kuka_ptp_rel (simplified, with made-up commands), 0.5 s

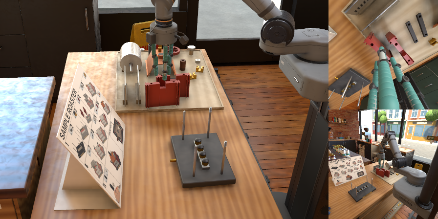R joints -5 27 39 95 -14 54 -42, 585 -136 153, -1 0 -100, 9 -100 0, 41. Torso joints 867. Base. Camera 740 1237 877, -10 -83 -54, -99 11 2

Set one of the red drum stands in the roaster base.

PTP_REL {A1 -0.15, A2 0.25, A3 2.69, A4 -0.05, A5 0.91, A6 -3.13, A7 0.82}
